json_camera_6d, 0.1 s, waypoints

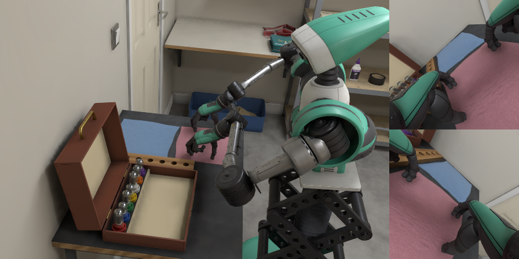R 39 -1 1728, -14 84 53, -99 -13 -5, 70, tips 14 -3 124, 24 82 125, 6 82 125, -10 40 66, -22 39 60. L 25 94 1573, -15 82 55, 96 24 -11, 66, tips 15 -1 124, 23 -82 125, 7 -82 125, -10 -40 66, -21 -39 60. Base. Camera 931, 6 -84 -53
{"right": {"position": [0.039, -0.001, 1.728], "rotation": [-0.027, 0.530, -0.847, -0.990, -0.134, -0.053], "gripper": 0.070, "thumb": [0.014, -0.003, 0.124], "index": [0.024, 0.082, 0.125], "middle": [0.006, 0.082, 0.125], "ring": [-0.010, 0.040, 0.066], "little": [-0.022, 0.039, 0.060]}, "left": {"position": [0.025, 0.094, 1.573], "rotation": [0.222, -0.511, 0.830, 0.964, 0.244, -0.108], "gripper": 0.066, "thumb": [0.015, -0.001, 0.124], "index": [0.023, -0.082, 0.125], "middle": [0.007, -0.082, 0.125], "ring": [-0.010, -0.040, 0.066], "little": [-0.021, -0.039, 0.060]}, "base": [0.000, 0.000, 0.000]}

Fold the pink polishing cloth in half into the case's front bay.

{"right": {"position": [0.031, 0.001, 1.732], "rotation": [-0.030, 0.531, -0.847, -0.987, -0.152, -0.061], "gripper": 0.047, "thumb": [0.016, 0.021, 0.124], "index": [0.024, 0.081, 0.125], "middle": [0.006, 0.081, 0.125], "ring": [-0.010, 0.040, 0.066], "little": [-0.021, 0.039, 0.058]}, "left": {"position": [0.016, 0.097, 1.575], "rotation": [0.220, -0.509, 0.832, 0.962, 0.253, -0.100], "gripper": 0.049, "thumb": [0.014, -0.019, 0.124], "index": [0.023, -0.081, 0.125], "middle": [0.007, -0.082, 0.125], "ring": [-0.010, -0.040, 0.066], "little": [-0.021, -0.039, 0.059]}, "base": [0.001, 0.000, -0.001]}
